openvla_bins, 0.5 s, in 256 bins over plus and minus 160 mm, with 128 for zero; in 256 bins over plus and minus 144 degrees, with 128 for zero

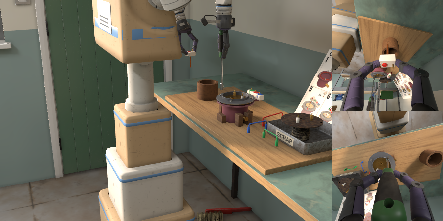R 214 -214 1526, 2 94 34, -13 -33 93, 20, tips 0 -18 146, 0 18 146. L 110 -272 1859, 30 95 -7, 80 -21 56, 31, tips 0 24 146, 0 -23 146. Base. Camera 591, -1 -94 -34

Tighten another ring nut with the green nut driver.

148 129 117 127 82 112 9 128 128 128 128 128 128 128 128 128 128 128 128 32 128 128 128 128 128 128 128 128 128
